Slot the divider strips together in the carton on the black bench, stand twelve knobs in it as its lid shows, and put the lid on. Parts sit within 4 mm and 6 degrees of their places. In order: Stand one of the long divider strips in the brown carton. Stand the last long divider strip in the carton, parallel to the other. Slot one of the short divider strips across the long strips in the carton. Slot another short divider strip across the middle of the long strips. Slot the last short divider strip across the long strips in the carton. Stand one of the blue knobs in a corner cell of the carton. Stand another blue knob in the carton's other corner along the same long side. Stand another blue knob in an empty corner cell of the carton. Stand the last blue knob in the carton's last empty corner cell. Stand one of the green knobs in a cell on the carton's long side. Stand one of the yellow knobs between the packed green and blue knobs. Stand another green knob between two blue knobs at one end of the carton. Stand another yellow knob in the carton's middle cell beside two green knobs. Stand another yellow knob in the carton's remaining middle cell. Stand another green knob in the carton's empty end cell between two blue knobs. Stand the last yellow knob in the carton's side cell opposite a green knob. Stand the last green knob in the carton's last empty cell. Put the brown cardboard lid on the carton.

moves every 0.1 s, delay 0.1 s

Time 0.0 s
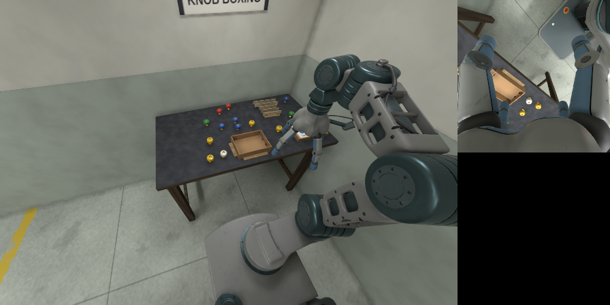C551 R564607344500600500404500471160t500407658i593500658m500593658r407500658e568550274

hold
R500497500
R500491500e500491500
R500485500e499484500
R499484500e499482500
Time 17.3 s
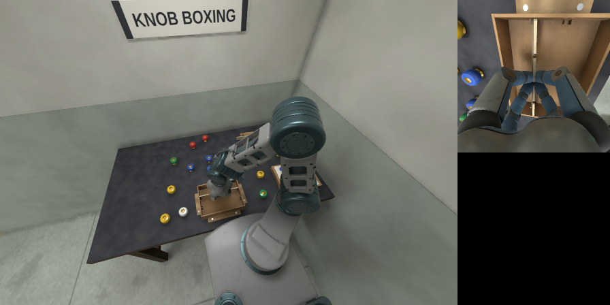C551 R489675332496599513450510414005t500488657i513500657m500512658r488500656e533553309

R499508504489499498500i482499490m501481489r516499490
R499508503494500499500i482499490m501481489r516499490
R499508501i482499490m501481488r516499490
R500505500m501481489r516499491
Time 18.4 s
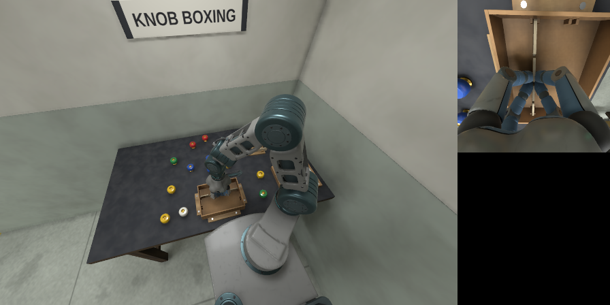C551 R489679333499600500450499414005t500488657i513500657m500512658r487500656e529556316

R500499500t500496499i504500499m500504499r496500499
R500494500t500500499i500500499m500500499r500500499
R500487500t500499500i501500500m500501500r498500500
R501476502t500494500i506500500m500506500r493500501
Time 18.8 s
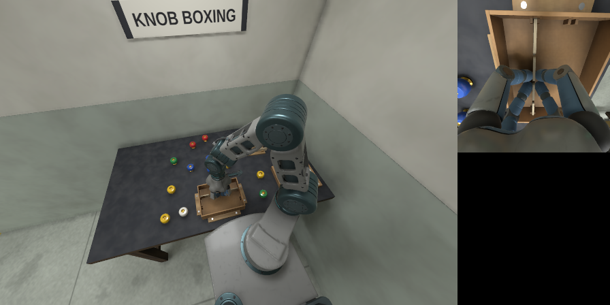C551 R489678333499600500450500414012t500485657i516500657m500516657r484500656e530556316

R503466507t500492500i507500500m500507500
R508465518i505500500r496500501
R516475533t500498500
R521487544499501499500
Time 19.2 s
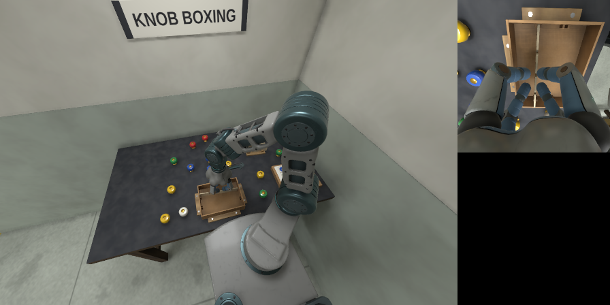C551 R490666337499600500450500414024t500478657i522500657m500521657r478500657e539552313

R524495548500502499500
R524499549500502500500
R524500548
R524500549501501500500
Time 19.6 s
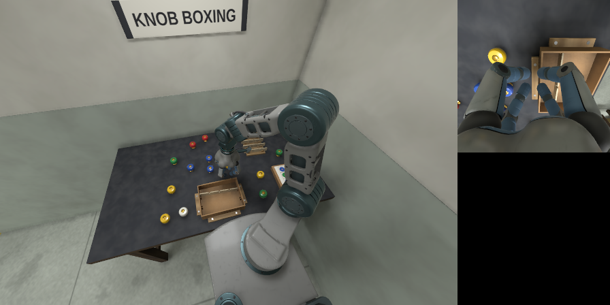C551 R500662356499600499448499415025t500478657i522500657m500522657r478500657e542553318

R523500549501502499500e502511521
R523500548
R524500548501502500500
R523500549
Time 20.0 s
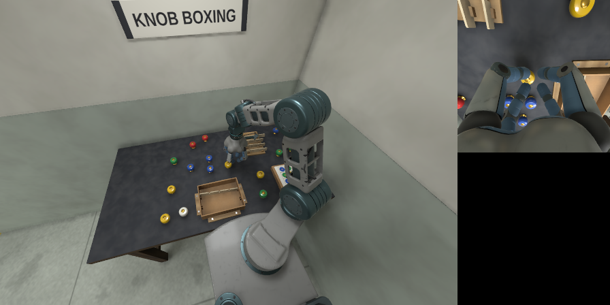C551 R510662377500600499446499416025t500478657i522500657m500522657r478500657e542557327

R523500549501502500500
R524500549
R523501548
R523501548501501499500
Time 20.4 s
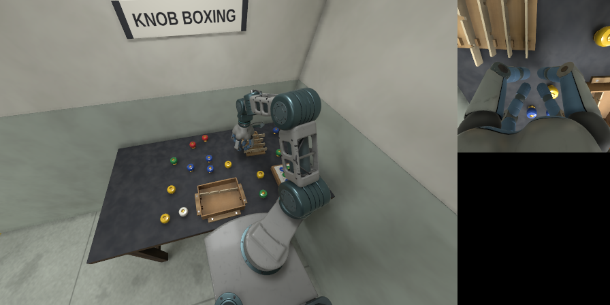C551 R520662397499600499444499417025t500478657i522500657m500522657r478500657e544562339

R523500548501502499500
R523501549501502500500
R523504548501502500500
R521508542
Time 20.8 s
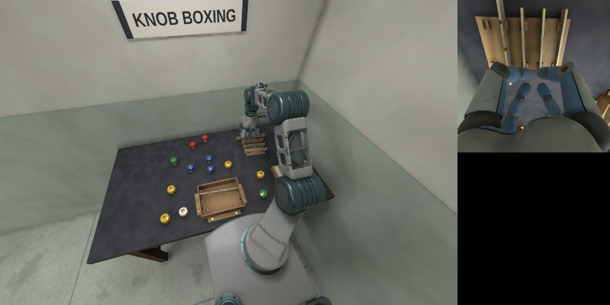C551 R530662418500600499443499418025t500478657i522500657m500522657r478500657e544571353

R515513533
R509513521501501500500
R504507509
hold
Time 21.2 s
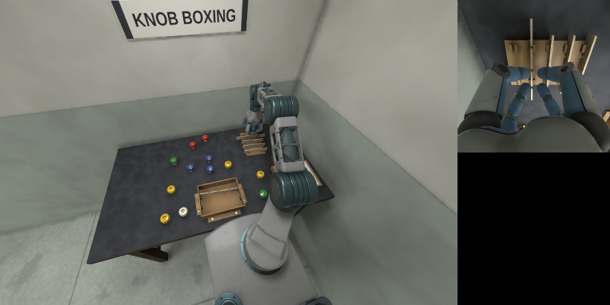C551 R537667432500600499442499419025t500478657i522500657m500522657r478500657e545581363

hold
hold
R500511500500500499500
R500521499
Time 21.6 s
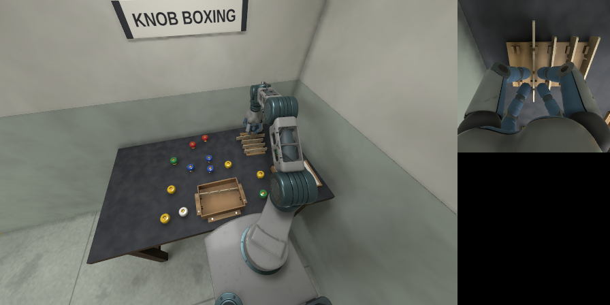C551 R537667432500600500441500419025t500478657i522500657m500522657r478500657e545581364

R499524500
R500519500t500504500i495500500m500495500r505500500
R500512500
R500507500t500504500i495500500m500495500r505500500
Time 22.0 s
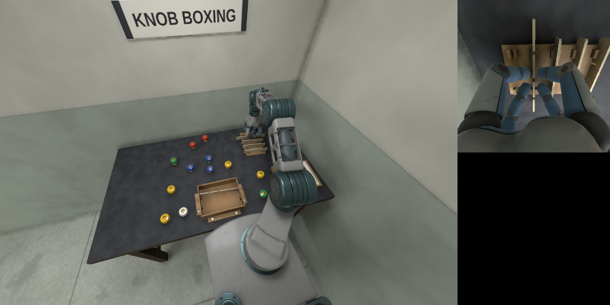C551 R537676432501600500441500419024t500479657i521500657m500522657r479500657e544585366

Rt500504500i495500500m500495500r505500500
Rt500504500i495500500m500495500r505500500
Rt500504500i495500500m500495500r505500500
Rt500505500i499500500m500499500r501500500
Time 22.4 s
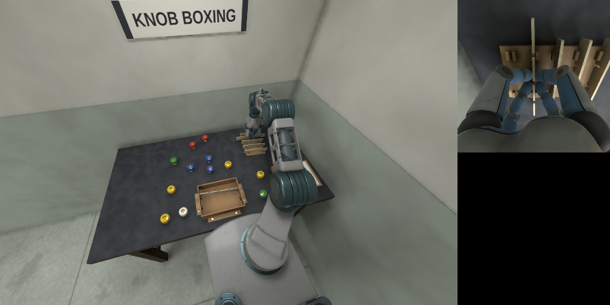C551 R537678432501600500441500419012t500484657i515500658m500516658r485500658e544585366

Rt500502498i495500497m500495497r505500497
R500492499t500506496i488500493m500488493r512500493
R499477498t500510494i482500489m500481489r518500489
R496466491i483500490r518500490e502484487
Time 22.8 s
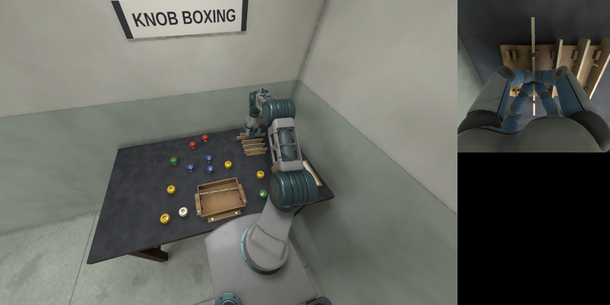C551 R537675432501600500441500419007t500487656i513500657m500513657r487500657e544585365

R490464477498500499500t500509495
R485472464496499499500i484500491
R480484455495499499500
R479494451494499499500
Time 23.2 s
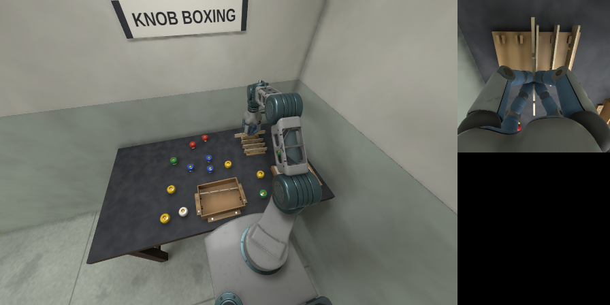C551 R533662421502600497442499419006t500487656i512500656m500513657r488500657e544575358

R478498449494499499500
R478500449494499499500
R478501449494499499500
R478501449494499499500
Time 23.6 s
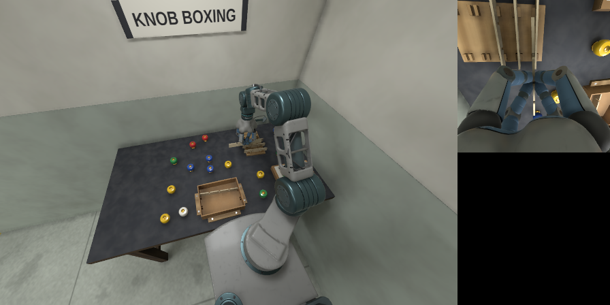C551 R523661400503599490443494418006t500487656i512500656m500513657r488500657e542566346

R478501449494499499500
R478500449494499499500
R478500449494499499500
R478501449494499500500
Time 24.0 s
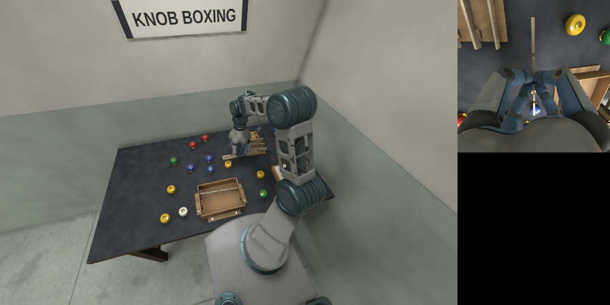C551 R514661378505598483444489418006t500487656i512500656m500513657r488500657e540560336

R478501449494499500500
R478501449494499499500
R477501449494499499500
R477501449494499499500
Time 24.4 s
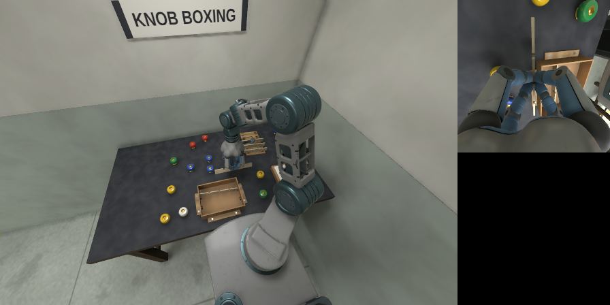C551 R505661357507597476445484418006t500487656i512500656m500513657r488500657e538556329

R478501449494499499500
R478502450494499499500
R478505450494499499500e489502494
R481510456494499500500
